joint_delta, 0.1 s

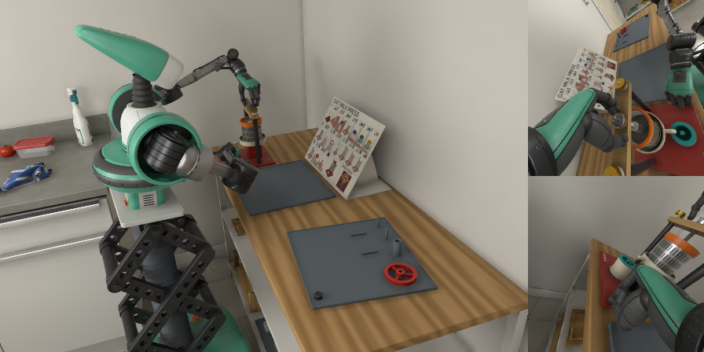R joints 58 -11 -90 70 26 -31 40, 377 341 22, 8 35 -93, 47 82 34, 0, tips 20 43 81, 18 42 122, 6 44 74, -10 40 66, -23 39 60. L joints 85 60 -59 59 110 -96 -71, 534 414 256, 0 0 -100, -29 96 0, 45, tips 15 -16 124, 23 -76 125, 7 -76 125, -10 -40 66, -21 -39 59. Torso joints 266. Base. Camera -142 -1303 816, 34 83 -44, 90 -42 -8

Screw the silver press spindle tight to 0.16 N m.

R494492493474501509496500t500502499i496504500m500500500r500500500l500500500 L449599512663467665754484t500492500i500503499m499503500r500499499l500500499 B500500500
